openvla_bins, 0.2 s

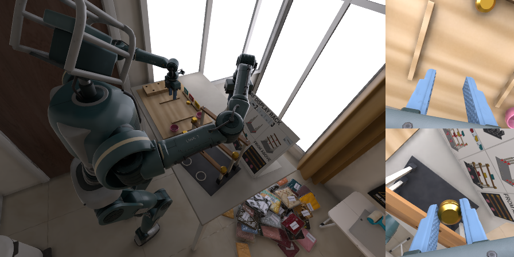R 189 -117 890, -8 67 74, 99 1 10, 28. L -128 -209 1205, -8 67 73, 59 63 -51, 38. Base. Camera 869, 8 -67 -74

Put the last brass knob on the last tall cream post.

128 128 128 128 128 128 0 128 128 128 128 128 128 87 125 122 106
